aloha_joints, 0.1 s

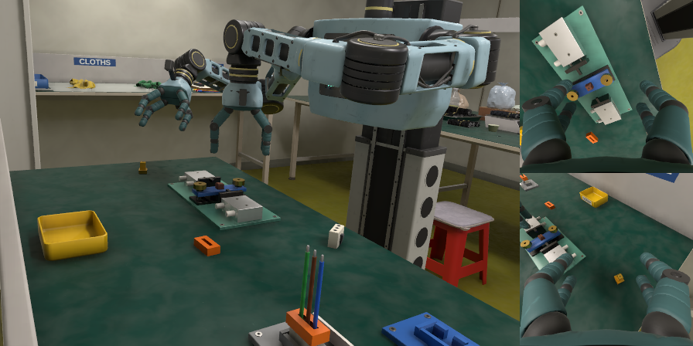R joints -39 44 49 130 92 -65 55, 406 -353 138, 65 47 -59, 59 -81 0, 90, tips 19 -53 131, 19 54 132, -19 54 132, -19 -54 132. L joints 83 2 -82 95 -96 99 -125, 363 -83 120, 0 0 -100, -80 60 0, 91, tips 19 53 131, 19 -54 131, -19 -54 131, -19 54 131. Torso joints 638. Base. Camera 934 649 319, -63 -73 -27, -77 64 6
[1.456, 0.043, -1.427, 1.662, -1.672, 1.722, -2.176, 0.81, 0.019, 0.053, 0.131, 0.019, -0.054, 0.131, -0.019, -0.054, 0.131, -0.019, 0.054, 0.131, -0.685, 0.777, 0.854, 2.274, 1.610, -1.133, 0.960, 0.81, 0.019, -0.053, 0.131, 0.019, 0.054, 0.132, -0.019, 0.054, 0.132, -0.019, -0.054, 0.132, 0.638, 0.000, 0.000, 0.000]

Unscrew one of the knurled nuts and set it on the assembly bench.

[1.429, 0.058, -1.486, 1.673, -1.706, 1.659, -2.177, 0.63, 0.019, 0.042, 0.131, 0.019, -0.043, 0.131, -0.019, -0.043, 0.131, -0.019, 0.043, 0.131, -0.685, 0.777, 0.854, 2.274, 1.610, -1.134, 0.960, 0.63, 0.019, -0.042, 0.131, 0.019, 0.043, 0.132, -0.019, 0.042, 0.132, -0.019, -0.043, 0.131, 0.638, 0.000, 0.000, 0.000]
